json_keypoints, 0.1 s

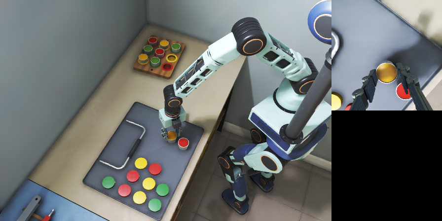R 276 440 832, 0 0 -100, -24 -97 0, 46. Base. Camera -281 912 2072, 45 -35 -82, -62 -79 0
{"arm": {"points": [275.6, 440.6, 952.2, 283.4, 472.3, 832.2, 267.8, 408.4, 832.3]}, "base": [0.0, 0.0, 0.000]}

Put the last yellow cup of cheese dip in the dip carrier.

{"arm": {"points": [279.6, 437.7, 981.4, 287.4, 469.0, 861.4, 272.0, 406.2, 861.4]}}
